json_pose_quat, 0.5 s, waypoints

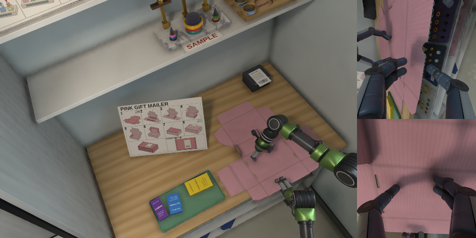R 696 24 19, 0 0 -100, 17 -98 0, 68, tips 0 -43 145, 12 42 146, -12 42 147. L 518 36 11, 78 -10 -61, -62 -1 -79, 40, tips 0 29 145, 12 -27 146, -12 -27 146. Base. Camera 181 512 1411, 55 -13 -83, -42 -90 -14
{"right": {"position": [0.696, 0.024, 0.019], "rotation": [0.002, 0.996, 0.087, 0.001], "gripper": 0.068, "thumb": [0.000, -0.043, 0.145], "index": [0.012, 0.042, 0.146], "middle": [-0.012, 0.042, 0.147]}, "left": {"position": [0.518, 0.036, 0.011], "rotation": [0.274, -0.625, 0.646, -0.343], "gripper": 0.040, "thumb": [0.000, 0.029, 0.145], "index": [0.012, -0.027, 0.146], "middle": [-0.012, -0.027, 0.146]}, "base": [0.000, 0.000, 0.000]}

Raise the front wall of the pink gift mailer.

{"right": {"position": [0.694, 0.023, 0.010], "rotation": [-0.002, 0.996, 0.091, 0.000], "gripper": 0.070, "thumb": [0.000, -0.044, 0.146], "index": [0.012, 0.042, 0.147]}, "left": {"position": [0.530, 0.032, 0.010], "rotation": [0.287, -0.626, 0.637, -0.347], "thumb": [0.000, 0.029, 0.146], "index": [0.012, -0.028, 0.147], "middle": [-0.012, -0.028, 0.147]}}
